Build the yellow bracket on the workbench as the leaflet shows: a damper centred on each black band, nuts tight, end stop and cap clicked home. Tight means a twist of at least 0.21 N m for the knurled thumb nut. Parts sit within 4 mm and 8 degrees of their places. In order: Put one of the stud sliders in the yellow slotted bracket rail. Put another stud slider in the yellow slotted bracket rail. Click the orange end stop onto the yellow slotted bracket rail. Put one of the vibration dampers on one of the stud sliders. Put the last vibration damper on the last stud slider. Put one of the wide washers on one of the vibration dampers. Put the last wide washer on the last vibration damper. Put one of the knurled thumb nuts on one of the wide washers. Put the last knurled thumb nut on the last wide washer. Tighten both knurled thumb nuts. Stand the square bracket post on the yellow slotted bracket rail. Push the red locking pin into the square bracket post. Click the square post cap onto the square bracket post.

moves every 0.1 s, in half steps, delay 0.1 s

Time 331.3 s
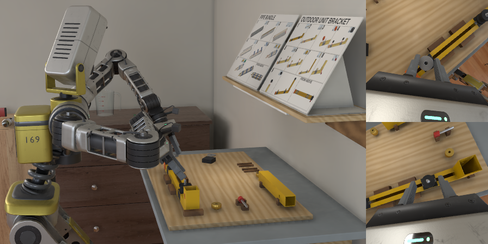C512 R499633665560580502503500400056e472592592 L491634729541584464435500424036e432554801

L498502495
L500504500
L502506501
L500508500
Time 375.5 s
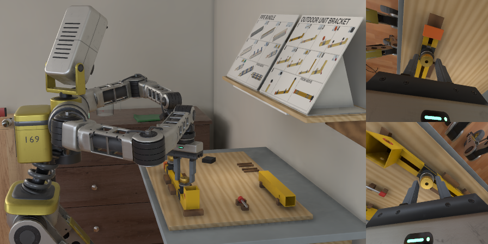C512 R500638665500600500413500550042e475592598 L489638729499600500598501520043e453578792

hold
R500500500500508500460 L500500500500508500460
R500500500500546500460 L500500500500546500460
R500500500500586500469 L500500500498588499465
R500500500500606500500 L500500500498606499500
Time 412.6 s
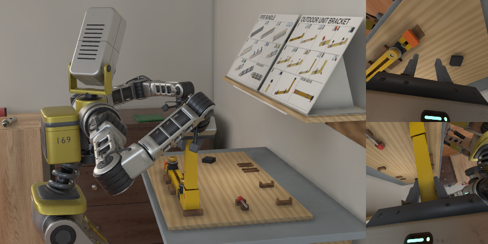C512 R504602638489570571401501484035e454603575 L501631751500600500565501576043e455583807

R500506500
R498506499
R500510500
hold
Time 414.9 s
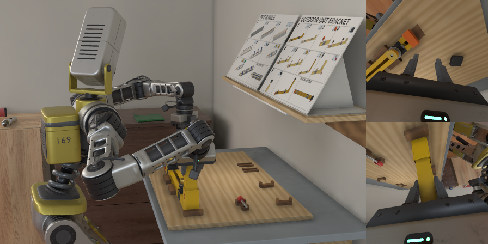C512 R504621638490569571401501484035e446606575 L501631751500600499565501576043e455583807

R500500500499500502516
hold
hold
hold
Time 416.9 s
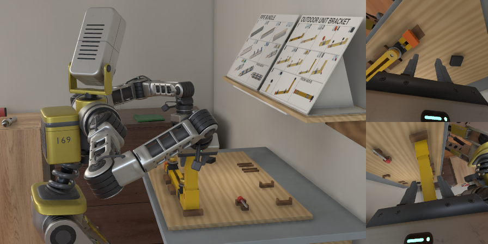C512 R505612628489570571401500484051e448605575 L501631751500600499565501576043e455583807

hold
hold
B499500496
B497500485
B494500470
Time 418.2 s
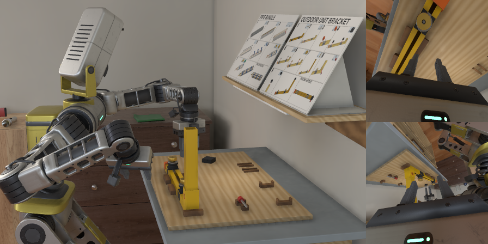C512 R464612597515570570402500520051e396605568 L504631714499600500588501548043e480583784

B493500463
B496500477
L501500503
R504500502
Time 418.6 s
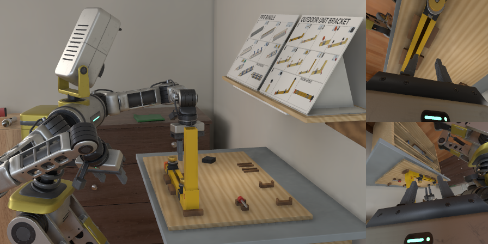C512 R451612592522570568405500530051e377605569 L502631704499600500592501539043e486583774

L499500502
R500500500
hold
hold
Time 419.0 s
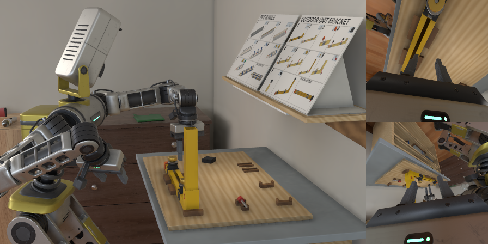C512 R452612592522570568405500530051e377605569 L502631704499600500592501540043e486583774

hold
L500500500500454500500
L500500500500408500500
L500500500500392500500
L500500500500392500500
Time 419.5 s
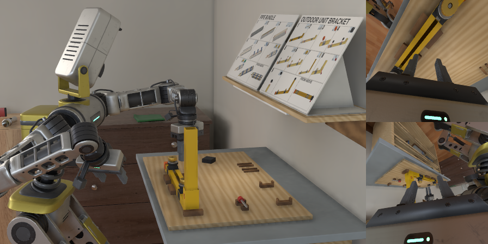C512 R452612592522570568405500530051e377605569 L502631704500600500574501568043e486583774

L500500500502390501500e499486497
L500500500502390501500
L500500500500390500500
L500500500500390500500
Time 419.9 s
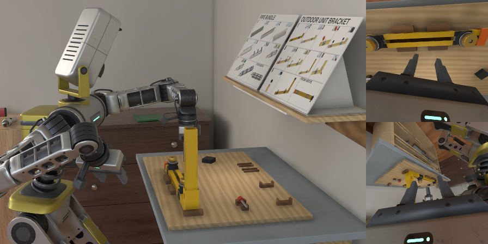C512 R452612592522570568405500530051e377605569 L502631704499600500501500600043e486580774

L500500500500390500500
L502500496500396500500
L512502483495428502500
L526504468489462504496
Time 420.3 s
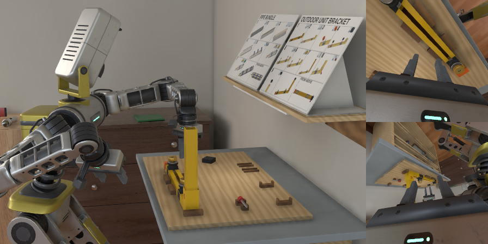C512 R452612592522570568405500530051e377605569 L502631704500600500428500570043e486579774

L539508452485474504500e511506470
L550510439482472505500
L552510434480470504497
L552510434479470504495
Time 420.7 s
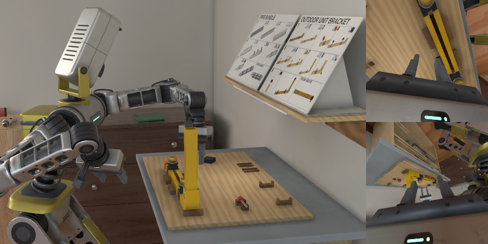C512 R452612592522570568405500530051e377605569 L510633694497599489413503549039e488581768

L554510434479470504500
L556510433479470504497
L555508433479470504500
L555508433479470504500
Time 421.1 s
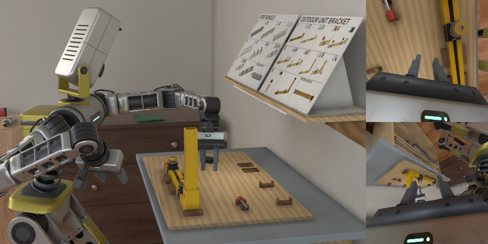C512 R452612592522570568405500530051e377605569 L522635680498596474404505527031e490586758

L556508433479468504500
L556508435480468504495
L556508435480470504500
L552508438481472503500
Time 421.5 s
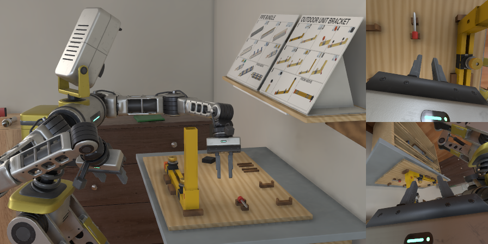C512 R452612592522570568405500530051e377605569 L534637665502591459400503503026e491590747

L542506451484478502500
L528502467488484501500
L516502483
L505500494498498499500
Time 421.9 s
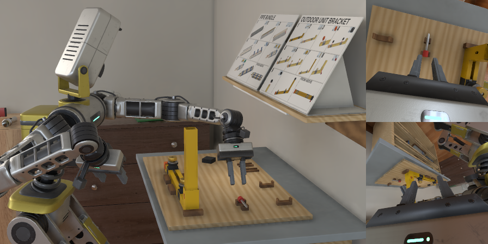C512 R452612592522570568405500530051e377605569 L543638655507586450401500485026e490593736

hold
hold
hold
L501520494498498499500
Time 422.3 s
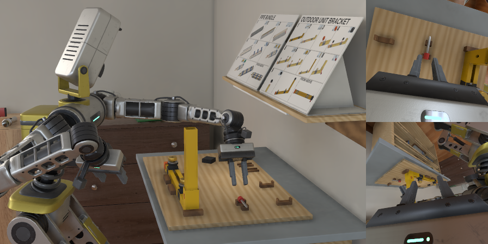C512 R452612592522570568405500530051e377605569 L543638654508586449401500485026e490593735

L501538487
L500544485
L502536486
L501524492
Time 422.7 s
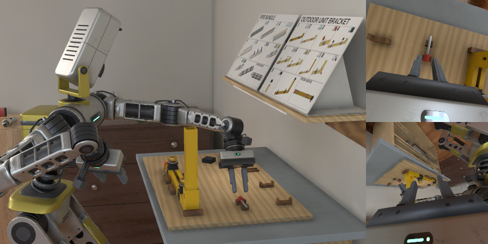C512 R452612592522570568405500530051e377605569 L544644652509585449401500484026e490596733

L501514498
hold
hold
L500500500500500500474
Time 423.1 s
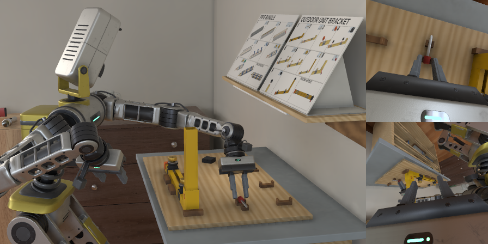C512 R452612592522570568405500530051e377605569 L544648651509585449401500484026e489598731

hold
hold
hold
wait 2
L496480500500496500500
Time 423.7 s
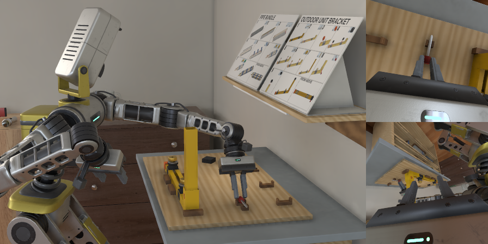C512 R452612592522570568405500530051e377605569 L544648651509585449401500484016e489598731

L487460501497492501500
L469462501494484504500
L451478502490476508500
L440486501487470509500
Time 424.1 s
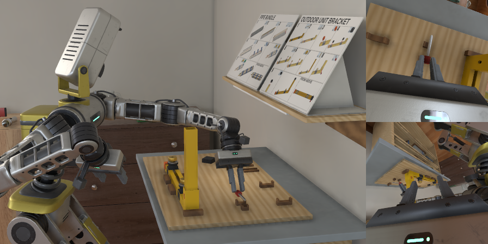C512 R452612592522570569405500530051e377605569 L540642651511585448403499477016e490595737

L437486502484468510500
L435486503484468510500
L435486503486468511500
L434488501486468511500e499478532
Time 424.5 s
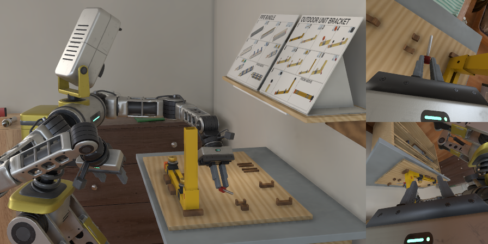C512 R452612592521570569405500530051e377605569 L527639652519579442411489456016e491593751

L436488502486468511500
L437486502486468511500
L437488502486468511500
L437486502486468511500
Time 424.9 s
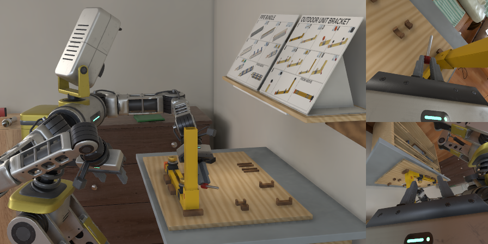C512 R452612592522570568405500530051e377605569 L513636652527575440425477438016e491589757

L437486504486468511500
L438488505486466511500
L439488503486466511500
L438490501486468511500e502512472
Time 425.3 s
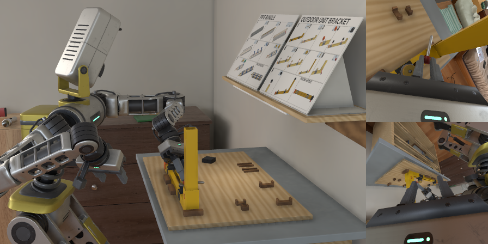C512 R452612592521570568405500530051e377605569 L500633653536571440444465425016e491592758

L440492497487468509500
L448498488487468509500
L455506478486468511500
L461516465486468511500
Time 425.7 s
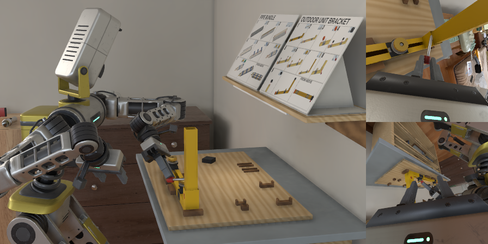C512 R452612592521570568405500530051e377605569 L487631652545568442466453418016e491595750

L465520456487468509500
L469522451487468509500
L472524450485468509500
L476524452485468509500e473528424
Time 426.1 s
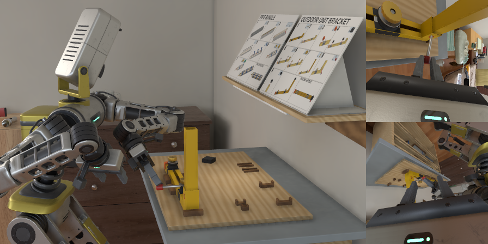C512 R452612592522570568405500530051e377605569 L479635644553566448490443418016e489603733

L482522457488472508500
L505516474493480506500
L526508490496490505500
L525502498
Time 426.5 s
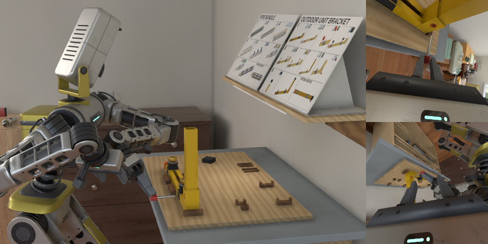C512 R452612592522570568405500530051e377605569 L477640635560565454510437423016e484608720

hold
hold
hold
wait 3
L507498503498498499500
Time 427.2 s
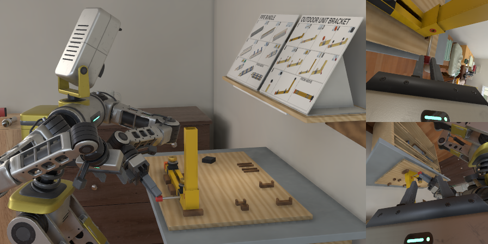C512 R452612592522570568405500530051e377605569 L480640635560565454512436424016e484609722

L515496505
L514498504500498500500
L508500501
L506500501
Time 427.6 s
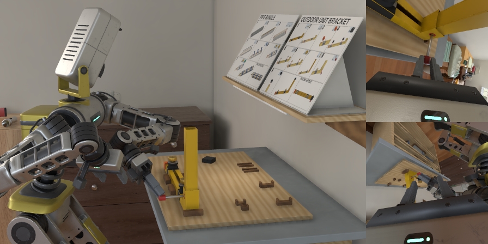C512 R452612592522570568405500530051e377605569 L482640635561565454513435425016e485608723

L508500501
L508500501
L508500501
hold
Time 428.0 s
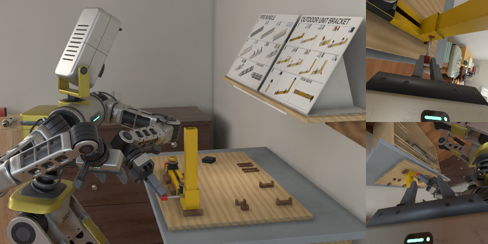C512 R452612592522570568405500530051e377605569 L484640635561565454512435425016e485608724

L504500502
hold
hold
L502500501
L516500503
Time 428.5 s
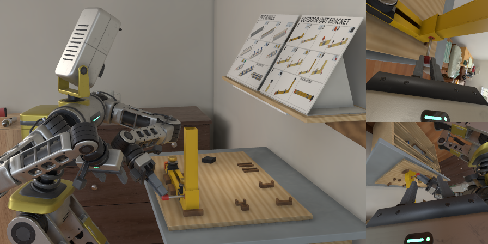C512 R452612592522570568405500530051e377605569 L484639636561565454512435425016e485608724

L532500506
L539500507
L539500507
L537500506
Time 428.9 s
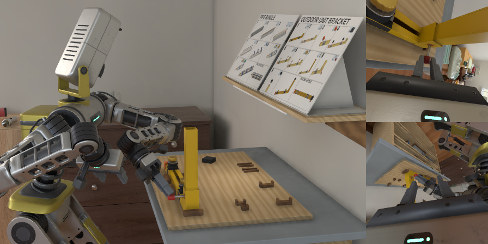C512 R452612592522570568405500530051e377605569 L490640637561565454512435425016e486608727

L532500506
L520500505
hold
L502500501
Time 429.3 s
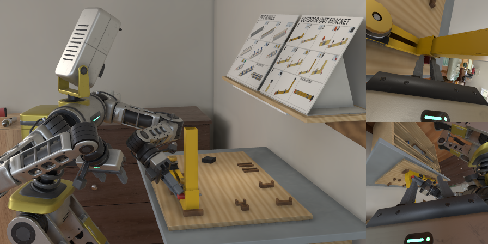C512 R452612592522570568405500530051e377605569 L496639638561565454512435425016e487608731

hold
L502500501500500500514
hold
hold
hold
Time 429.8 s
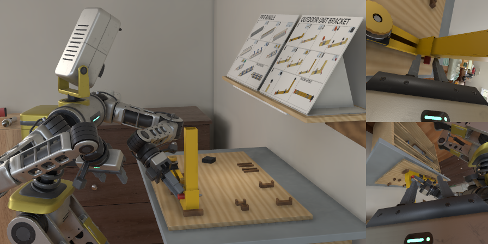C512 R452612592522570568405500530051e377605569 L496639638560565454512435425030e487608731

L497498501
L486484511
L470466524
L458454536
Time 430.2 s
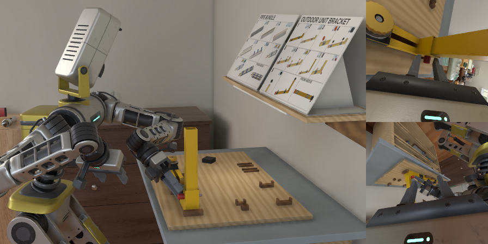C512 R452612592521570568405500530051e377605569 L495638639560565454512435425030e488607731

L455452546502502501503
L477466566507506499500e513474545
L500486588512510497503
L519502599514512498500
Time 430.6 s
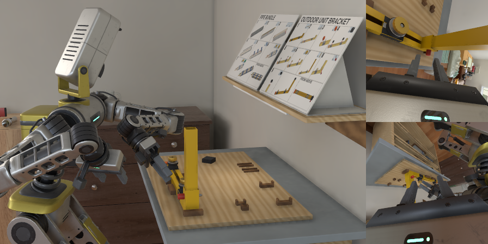C512 R452612592522570569405500530051e377605569 L488629649560566454510437423033e490603737

L528510603517514497503
L532514604517516497500e487488626
L531512602517516497503e477482628
L531512602517516497500e464482620
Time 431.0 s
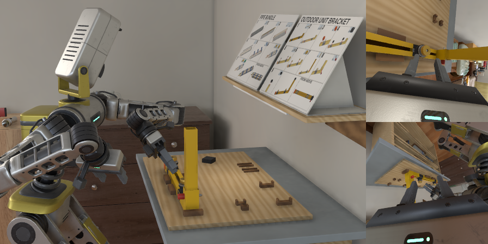C512 R452612592522570569405500530051e377605569 L493630671557569456500446416039e489600762

L531514602517514497503e453484619
L531514602517514497500
L533512603517514497503
L533510603517516497500
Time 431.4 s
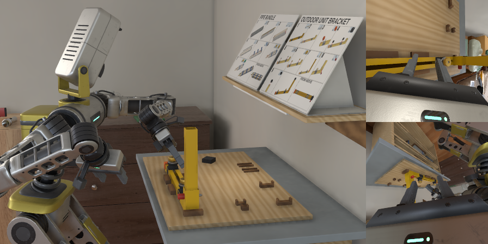C512 R452612592522570569405500530051e377605569 L500633693554573458489457410045e479597788

L531512602517516497504
L532512604517514497500
L532512604517514497503e417482561
L533512603517516497500
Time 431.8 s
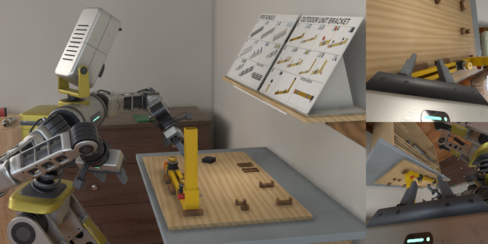C512 R452612592522570569405500530051e377605569 L506635716551577461478468408052e462595807

L533512603517516497503
L531512602517516497500
L531512602517516497503
L533512603520516496500
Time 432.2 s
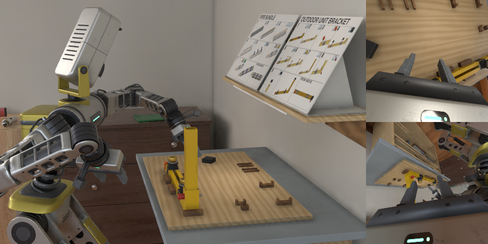C512 R452612592522570568405500530051e377605569 L513638738549580465466480408058e445592817

L533510603518516495503
L529510601517514497500
L527512596517514497500
L524510574512512497500
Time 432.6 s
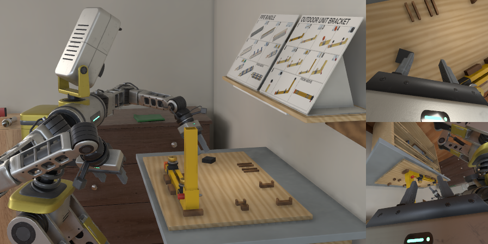C512 R452612592522570568405500530051e377605569 L520640761548583470456493411064e436591820

L518506552510508498500
L509502528
hold
hold
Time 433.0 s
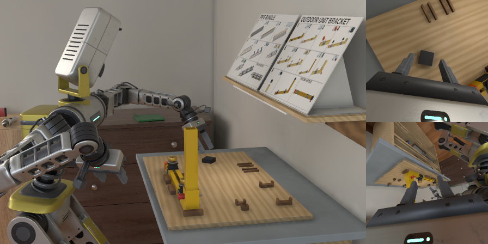C512 R452612592522570568405500530051e377605569 L524642773547584473450500413064e434591820

hold
hold
L504520495
L510542493
L510548492
